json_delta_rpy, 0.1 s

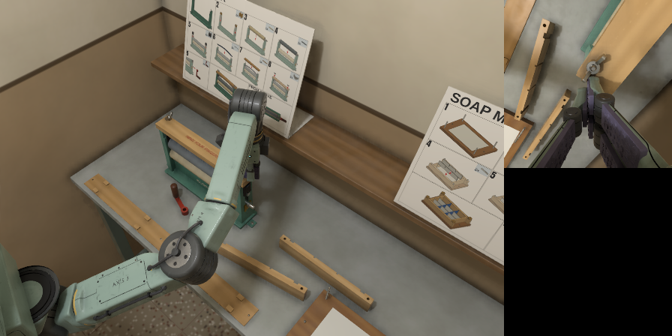R 806 73 1041, 0 0 -100, 65 76 0, 0. Base. Camera 423 -563 1911, 34 57 -75, 84 -54 -2

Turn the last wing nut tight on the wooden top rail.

{"arm": {"position": {"x": -8.1, "y": -0.8, "z": 0.1}}}
